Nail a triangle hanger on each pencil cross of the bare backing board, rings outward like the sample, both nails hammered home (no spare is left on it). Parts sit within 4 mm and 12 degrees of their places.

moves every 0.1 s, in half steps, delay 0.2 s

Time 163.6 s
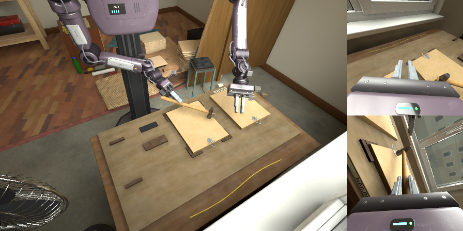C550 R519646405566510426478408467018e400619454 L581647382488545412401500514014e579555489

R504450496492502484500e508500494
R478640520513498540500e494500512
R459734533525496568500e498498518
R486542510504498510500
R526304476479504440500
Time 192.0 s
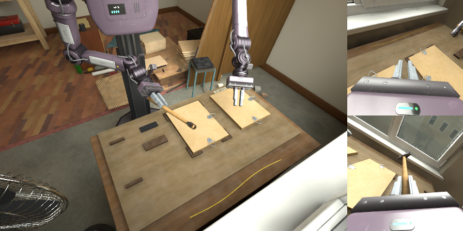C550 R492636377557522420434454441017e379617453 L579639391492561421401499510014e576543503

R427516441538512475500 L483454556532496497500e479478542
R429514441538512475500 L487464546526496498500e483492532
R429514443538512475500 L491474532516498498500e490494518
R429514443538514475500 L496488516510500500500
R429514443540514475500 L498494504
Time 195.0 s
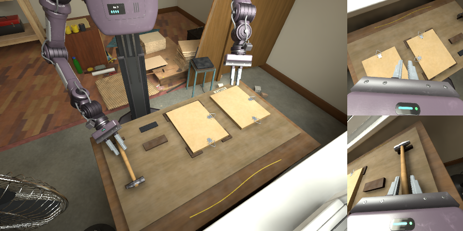C550 R452667342558555440419538456028e365612442 L576627406497582443400500506014e571537514

R480458498
R472450504
R466442511
R460438521
R456436525
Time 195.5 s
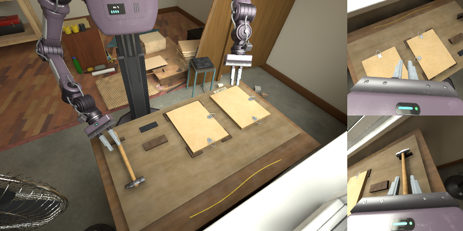C550 R446655343558555440419538456028e358608444 L576627406497582443400500506014e571537514

R456438525e450462515
R458442523e454460513
R468456517e466468511
R480470512
R490484506
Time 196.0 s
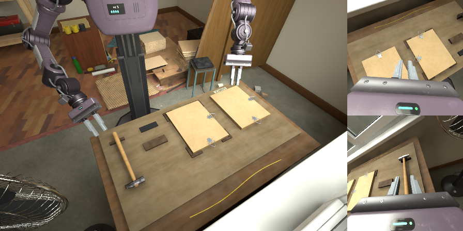C550 R435639349558555440419538456028e345598449 L575627406497582443400500506014e571537514

hold
hold
hold
hold
hold
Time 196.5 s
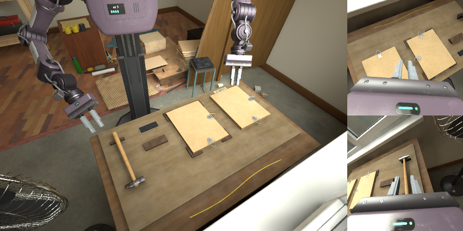C550 R434637350558555440419538456028e344597450 L576627406497582443400500506014e571537514

hold
hold
hold
hold
hold
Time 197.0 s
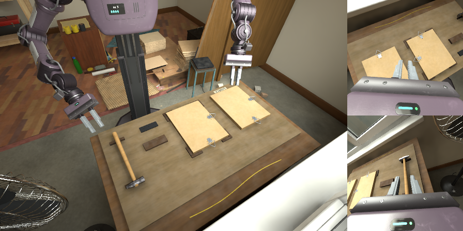C550 R434637350558555440419538456028e344597450 L576627406497582443400500506014e571537514

done
